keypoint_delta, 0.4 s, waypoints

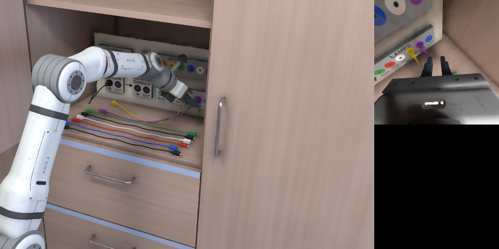R 40 561 1353, 60 67 42, 57 0 -82, 20. Base. Camera 655, 2 43 90, 100 -5 0

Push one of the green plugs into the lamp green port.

R478517507547501429513500415 B500500500
